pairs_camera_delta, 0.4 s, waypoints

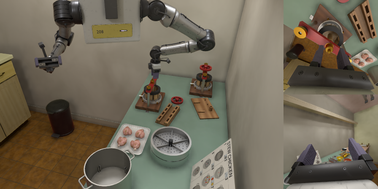R -456 -165 1043, 41 0 -91, -90 16 -40, 94. L 94 -137 1517, 0 84 54, 19 53 -82, 40. Base. Camera 1757, 0 -84 -54

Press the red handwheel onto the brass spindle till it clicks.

R: position x=+0 y=+0 z=+0 | L: position x=+120 y=+56 z=+44 rotation rx=-0.4 ry=-22.5 rz=-14.9 | base forward=+0 left=+0 turn_left=+0.0
